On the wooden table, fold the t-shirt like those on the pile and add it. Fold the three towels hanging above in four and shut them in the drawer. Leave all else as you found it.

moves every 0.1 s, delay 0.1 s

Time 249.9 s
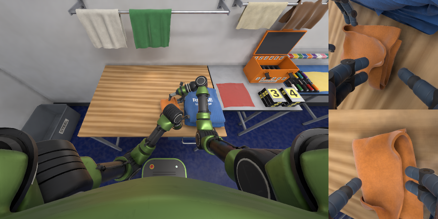C560 R517672370459591499590541512062t500460646i512539647m488539647e554645288 L516669332505579561530557424041t500530645i512471647m488471646e454653257 E500560

R495509492501499495500t500499500i500501500 L498510498506521504500t500496499i500504499m500503499
R495508493501499495500 L498509499506521504500t500500501i500501500m500501500
R495510495 L499511503504516503500
R496513495500499497500 L501513509503511502500
R497515496 L502513515i500499500
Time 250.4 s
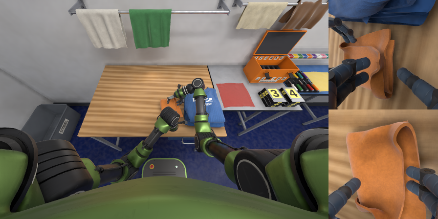C560 R515676368465594500593535514065t500458646i512540647m488541647e553646285 L516672333518575563505564423039t500529646i512473647m488472646e451654254 E500560

R498515497 L503512520t500499499i500501500
R498513498 L503509523t500498499m500501500
R499512498 L503507524i500501500m500499500
R499509498 L501504521t500494499i500504499m500504499
R499506499 L501502517t500499500i500501500m500502500
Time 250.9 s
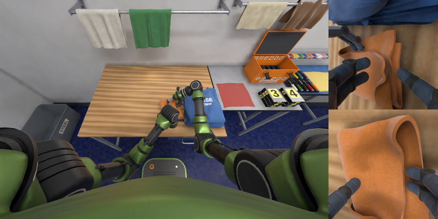C560 R514682367466594499593534515065t500458646i512540647m488541647e553647284 L517677340520575563501565424038t500528645i512474647m488472646e453653257 E500560

L500501511t500494499i500505499m500505499
Lt500502501i500499501m500500501
R500500499
Rm500500499 L500499500
Li500499500
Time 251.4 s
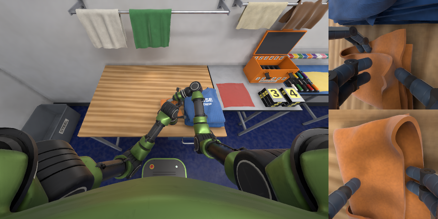C560 R514683367466594499593534515065t500458646i512540647m488541647e552647284 L517678345520575563501565424034t500526645i512475647m488474647e454653259 E500560

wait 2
Rm500501500
Lt500497499i500503499m500503499
L499500498t500490497i500508498m500508498
L499501497t500498500i500501500m500501500
Rm500501501 L499501496t500489497i500508498m500508498
L499501496t500500501i500501501m500501501
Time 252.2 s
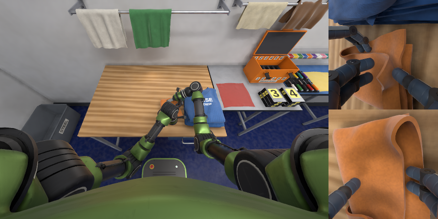C560 R514683367466594499593534515065t500458646i512540647m488541646e553647284 L517678345520575563501565424026t500522644i512479646m488478646e454653259 E500560

L499501496i500500501m500500501
L499502496t500493499i500506499m500506499
Lt500499501i500503500m500502500
L499502496t500497501i500504500m500504500
L500502496t500499501i500503501m500503501
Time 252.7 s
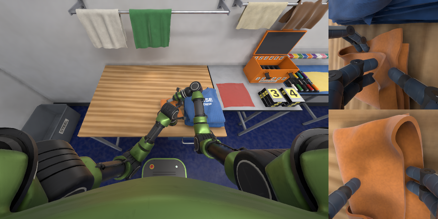C560 R514683367466594499593534515065t500458646i512540647m488541647e553647284 L517679344520575563501565424015t500516644i512484646m488483646e454653258 E500560

Rm500501500 L500502496t500496501i500504501
L500503496t500496500i500504500m500504500
Lt500497499i500503499m500503499
Lt500484492i500514494m500514495
Lt500474485i500521490m500521490
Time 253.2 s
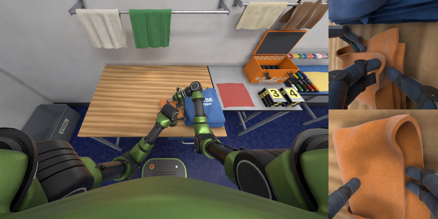C560 R514683367466594499593534515065t500458646i512540647m488541647e553647284 L517680342520575563501565424006t500512645i512489646m488488646e453653257 E500560

Lt500474484i500521489m500522489
L500500499t500475484i500520489m500521489
Li500520489
Rm500501499
Lm500521489
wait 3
L500500497501500500500
Rm500501501 L500500495502500500500
L502501492503500500500
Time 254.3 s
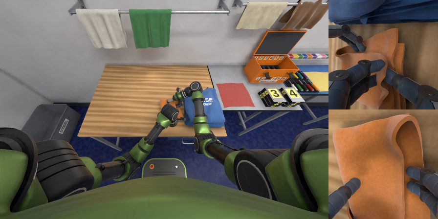C560 R514683367466594499593534515065t500458646i512540647m488541646e553647284 L517680342520575563501565424000t500505642i512494644m488493644e453653257 E500560

Rm500500501 L503501490505500500500
L505502488506500500500
L505502488507500500500
L508502489507500500500
L509502491508500500500
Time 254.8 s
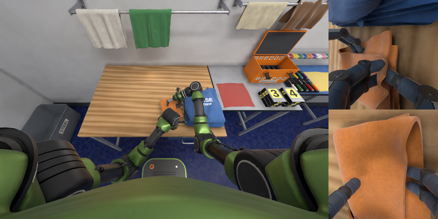C560 R514683367466594499593534515065t500458646i512540647m488541647e553647284 L519681339520571568501569428000t500505642i512494644m488493644e451654254 E500560

L510503492508500500500
L511504494507500500500
L511503495507500500500
L511503496506500500500
L510502497505500500500
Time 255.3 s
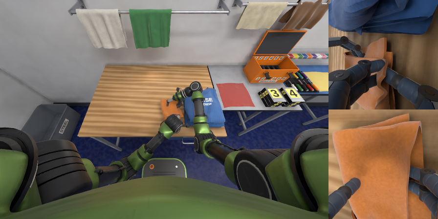C560 R514683367466594499593534515065t500458646i512540647m488541647e553647284 L523682337520564574501576435000t500505642i512494644m488493644e449654251 E500560

L508502497
L505501498502500500500
Rm500500499
hold
hold
